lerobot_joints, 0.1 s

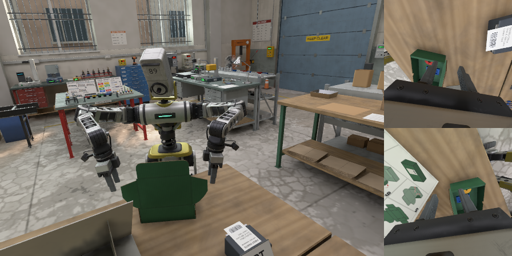R joints 111 31 -115 67 -60 81 -59, 553 -194 1033, -2 14 -99, -100 1 2, 50. L joints 105 33 -104 67 -69 86 -58, 555 199 1033, -1 -14 -99, 100 0 -1, 49. Torso joints 421. Base. Camera 1354 93 1541, -94 4 -34, 6 100 -5
{"right_j1.pos": 110.8, "right_j2.pos": 30.5, "right_j3.pos": -115.3, "right_j4.pos": 67.1, "right_j5.pos": -60.4, "right_j6.pos": 80.9, "right_j7.pos": -58.9, "right_grip.pos": 46, "left_j1.pos": 104.9, "left_j2.pos": 32.5, "left_j3.pos": -104.0, "left_j4.pos": 66.5, "left_j5.pos": -68.9, "left_j6.pos": 86.0, "left_j7.pos": -58.0, "left_grip.pos": 45, "t1.pos": 420.5, "forward.pos": 0.0, "left.pos": 0.0, "turn_left.pos": 0.0}

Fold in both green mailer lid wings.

{"right_j1.pos": 110.2, "right_j2.pos": 29.2, "right_j3.pos": -115.1, "right_j4.pos": 67.7, "right_j5.pos": -60.6, "right_j6.pos": 79.9, "right_j7.pos": -57.1, "right_grip.pos": 35, "left_j1.pos": 104.2, "left_j2.pos": 31.2, "left_j3.pos": -103.9, "left_j4.pos": 67.1, "left_j5.pos": -69.1, "left_j6.pos": 85.0, "left_j7.pos": -56.3, "left_grip.pos": 35, "t1.pos": 420.5, "forward.pos": -0.1, "left.pos": 0.1, "turn_left.pos": 0.0}
